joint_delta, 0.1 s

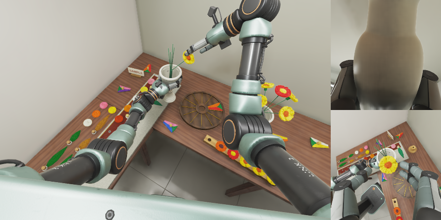R joints 48 -10 86 26 -109 66, 645 -45 450, 29 55 -78, 73 -65 -19, 62, tips 0 -40 145, 12 39 146, -12 39 147. L joints 27 -7 43 -57 42 -43, 717 26 255, 79 -59 15, 60 80 0, 43, tips 0 35 143, 12 -22 143, -12 -29 145. Torso joints 854. Base. Camera 125 8 823, 54 6 -84, 12 -99 0

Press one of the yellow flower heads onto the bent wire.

R508509509512485509501t500501500i500501500m500501500 L499500503498499502485t500468491i500517495m500525493 B500500500
